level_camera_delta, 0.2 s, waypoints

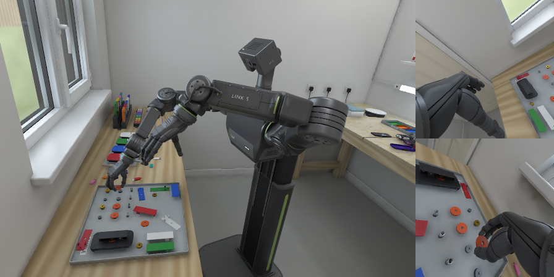R -332 652 860, 0 100 0, -75 0 -66, 21, tips 13 21 104, 20 54 105, 5 57 105, -8 34 49, -18 33 44. L -95 327 582, 0 100 0, 90 0 43, 81, tips 13 10 103, 18 -89 104, 3 -90 105, -11 -90 102, -24 -88 86. Base. Camera 1525, 3 42 91, 100 -8 0

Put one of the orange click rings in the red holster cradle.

R500481500501501500486t501510498i499496499m500495499r500501499l500501499 L500500500500500500500 B500500500
